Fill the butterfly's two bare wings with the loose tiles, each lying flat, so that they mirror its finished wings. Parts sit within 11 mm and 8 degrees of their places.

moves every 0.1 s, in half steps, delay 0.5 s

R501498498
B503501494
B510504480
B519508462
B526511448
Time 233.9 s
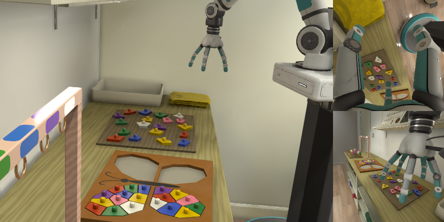C517 R557579711500600500519500402158t500410647i585472647m553573647r447573647l415472647e617454656

B530512441
R498500499 B529512442
B525510451
B517507466
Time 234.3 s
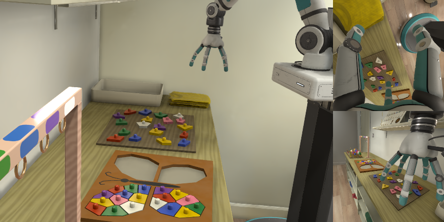C517 R559578715500600500514500401158t500410647i585472647m553573647r447573647l415472647e614454657

B508503484
hold
hold
hold
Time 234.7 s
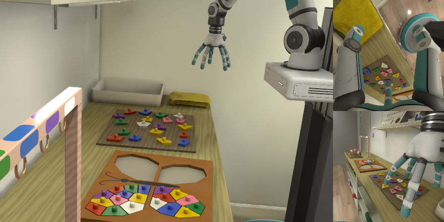C517 R561579723500600500497500400158t500410647i585472647m553573647r447573647l415472647e608454657

hold
hold
hold
hold
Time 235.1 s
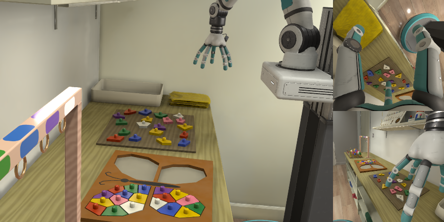C517 R563578725500600500494500400158t500410647i585472647m553573647r447573647l415472647e607454657

R496504479t500501500i499501500m499499500r501499500l501500500
R488510456t500505500i495502500m497496500r503496500l505502500
R481518429t500508500i492502500m495494500r505494500l508503500
R476522410500502500500t500510500i491503500m494492500r506492500l509503500
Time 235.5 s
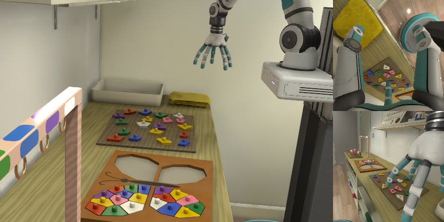C517 R563579725500600500494500400158t500410647i585472647m553573647r447573647l415472647e607454657

R474526402t500510500i491503500m494492500r506492500l509503500
R474526402t500508500i490503500m494491500r506491500l510503500
R474526402t500506500i490503500m494491500r506491500l510503500
R473524403t500505500i490503500m494491500r506491500l510503500
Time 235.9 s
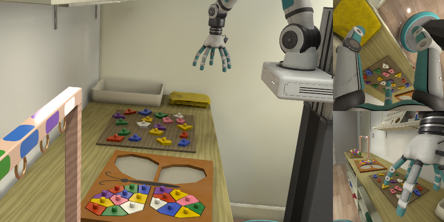C517 R560581717500600500494500400154t500415647i580474647m550569647r450569647l420474647e606453654

R474526404t500506500i490503500m494491500r506491500l510503500
R474526404499502502500t500507500i490503500m494491500r506491500l510503500
R473526403t500508500i490504500m493491500r507491500l510503500
R473526403t500508500i489504500m493491500r507491500l511504500
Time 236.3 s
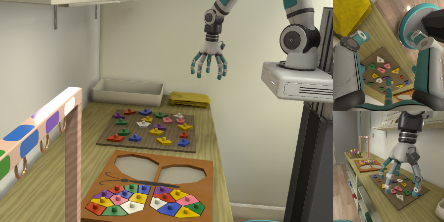C517 R554587696500600500493500400129t500426647i569478647m542558647r458558647l431478647e605451647

R475526403t500508500i489504500m493491500r507491500l511504500
R475526403t500508500i489503500m493491500r507491500l511504500
R473526403t500508500i489503500m493490500r507490500l511504500
R472526405t500509500i489504500m493490500r507490500l511504500
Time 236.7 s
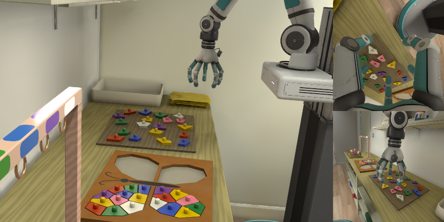C517 R548593675500600501492501400107t500434647i557481647m535548647r465548647l443481647e602451641

R474526404497502501500t500510500i488504500m493490500r507490500l511504500
R474526404t500511500i488504500m493490500r507490500l512503500
R473526403t500511499i488504499m493490499r507490499l512503499
R472526405t500511499i489504499m493490499r507490499l512503499
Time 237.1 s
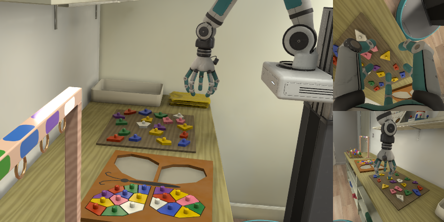C517 R542599654500600501492501400082t500444647i544485647m527537647r473537647l456486647e596452635

R472526405t500511500i489504500m493490500r507490500l511504500
R472526405500502500500t500512500i495501500m497496500r503496500l507503500
R474524409t500511500i495501500m497496500r503496500l505502500
R476522417t500511500i496501500l504501500
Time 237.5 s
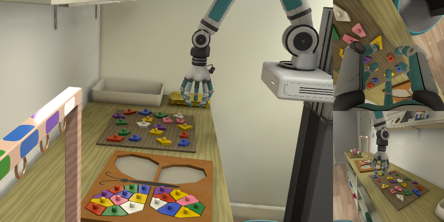C517 R536605633500600500492500400055t500457647i531490647m519525647r481525647l469490647e588455628

R483516437t500504500i498501499m498498499r502498499l502501499
R489510459t500503499i492503497m495493497r505493497l508503497
R497504482t500501500i499501500m499499500r501499500l501500500
R500500496t500505500i500500501
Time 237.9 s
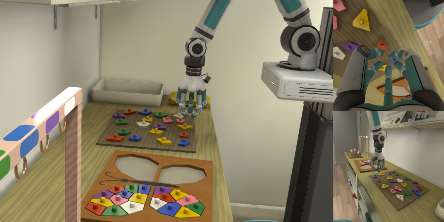C517 R528611610500600501491501400031t500473647i521493647m513517647r487517647l480493647e579460618

R502498501t500504498i496501498m498497498r502497498l504501498
Rt500501500i501499500m501501500r499501500l499500500
Rt500500501i499500500m500501500r500501500l499500500
Rt500500502i503499502m502503502r498503502l497499502
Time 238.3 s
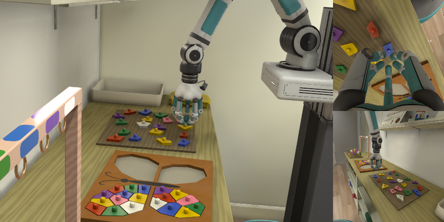C517 R526614602500600501491501400021t500477646i516495645m509513645r491513645l484495645e576463613

R502496504t500501500l498499501
hold
hold
hold
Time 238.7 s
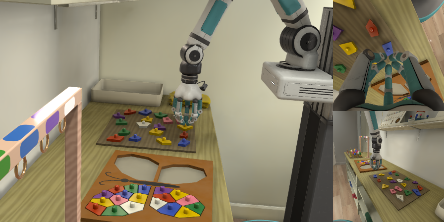C517 R526614602500600501491501400020t500480646i516495646m510514645r490514645l484495645e576463613

hold
R503508502e500510500
R503524502e500526500
R502538501e499540502
R501540503e502542501
R501532503e503536502
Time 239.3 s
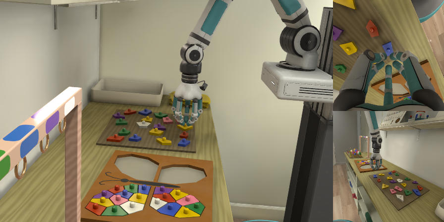C517 R526613602500600501491501400022t500481646i518494647m511515647r489515647l482494646e576462613

R502516501e502520501
R502504501
hold
hold
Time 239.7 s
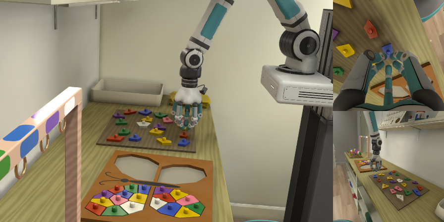C517 R526621602500600501491501400022t500481646i518494647m511515647r489515647l482494646e576470613

hold
R502508501499502502500
R500518500497502501500
R500526500
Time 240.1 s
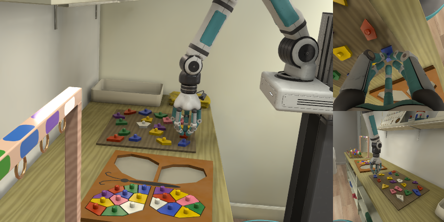C517 R526623602500600501491501400022t500481646i518494647m511515647r489515647l482494646e576472613

R502526501
R502522501
R502516501
R502508501
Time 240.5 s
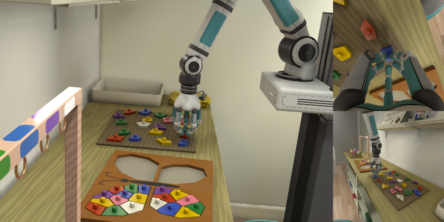C517 R526624602500600500490500401022t500481646i518494647m511515647r489515647l482494646e575473613

hold
hold
Rt500503500i496501500m498497500r502497500l503501500
Rt500504500i495502500m497496500r503496500l504502500
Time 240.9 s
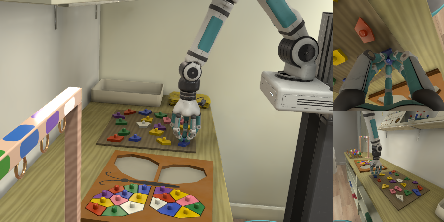C517 R526630602500600499490499401022t500481646i518494647m511515647r489515647l482494646e571477612

Rt500504500i495502500m497495500r503495500l505502500
Rt500504501i495502500m497495500r503495500l505502500
Rt500504501i495502500m497495500r503495500l505501500
Rt500501500i499500500m496495500r501499500l501500500
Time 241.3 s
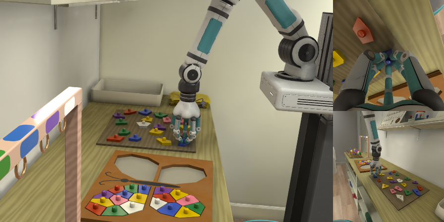C517 R526631601500600499490499401020t500482646i516495647m510514647r490514647l483494647e571477612

Rt500504498i494502497m497495497r504495497l506502497
Rt500508494i487504492m493490492r508490492l512504492
Rt500513492i481506488m489486488r512485488l519506488
Rt500513492i481506487m489485487r512484487l519506487
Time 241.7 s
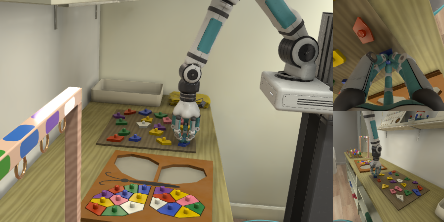C517 R526630601500600499490499401011t500486648i513496648m508510648r492511648l486496648e571477612

R502490504500504500500r511485488l518506488
R501472503500510500500
R501460498500520500500m490486489
R500456493500532500500
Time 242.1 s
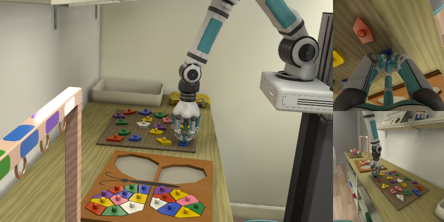C517 R526631601500600499490499401008t500487646i512496647m507509647r493510647l487496647e571477612

R496462484500538500500
R490470473500540500500
R488480468500540500500
R488486465500538500500
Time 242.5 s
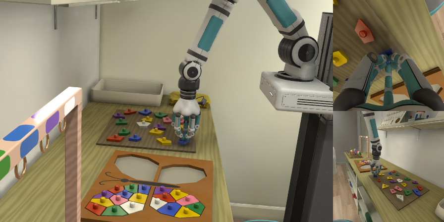C517 R526626601500600499482499402008t500487646i511496647m506509646r493509647l488496646e574474612

R487490462500538500500
R485492461499540502500
R487494462499540502500
R487496462500540500500
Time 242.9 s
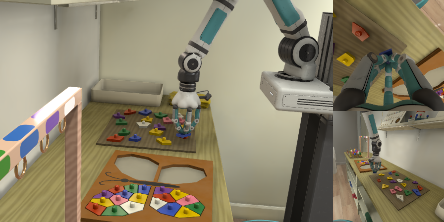C517 R524620596500600500454500411008t500487646i511496647m507509646r493509647l488496646e578472611

R485498461500538500500
R485498461499538502500
R487498462497540501500r510484488l518505488
R487498462498540499500
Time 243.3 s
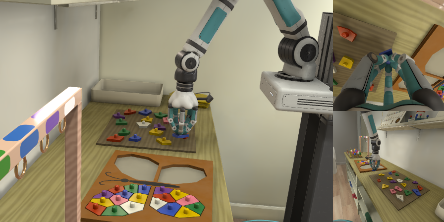C517 R521618588499600500430500428008t500487646i511496647m507509646r493509647l488496646e578473607

R487498462500538500500
R487498462500538500500
R487498462499540502500
R487498462499540502500
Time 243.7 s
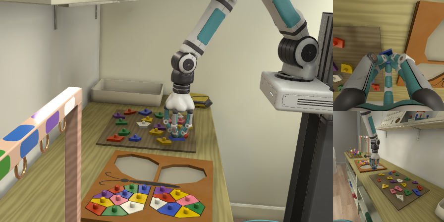C517 R517618578500600500411499455008t500487646i511496647m506509646r493509647l488496646e576475603

R485498461500540500500
R485498461500538500500
R487498462500538500500
R487496462497540501500
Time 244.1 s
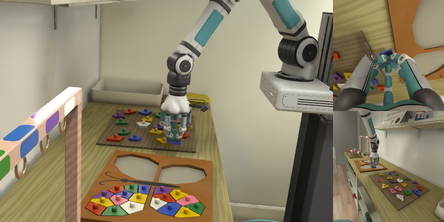C517 R514618570500600500402500479008t500487646i511496647m506509646r493509647l488496646e574478599

R487498462497540501500
R485498461499538502500
R487498462500538500500
R487496462500540500500
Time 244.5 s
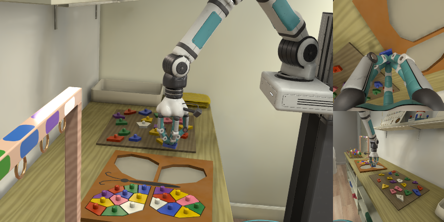C517 R511618562500600501400500508008t500487646i511496647m506509646r493509647l488496646e572481594

R487498462500540500500
R487498462500538500500
R485498461499538502500
R487496462499540502500
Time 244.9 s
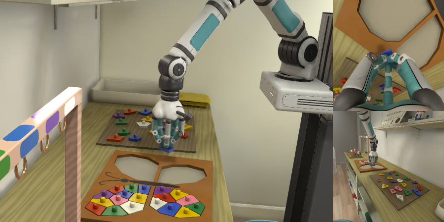C517 R507618553500600500407500537008t500487646i511496647m506509646r493509647l488496646e571485591

R487498462500540500500
R487498462500540500500
R485500461499538502500
R487500462499538502500
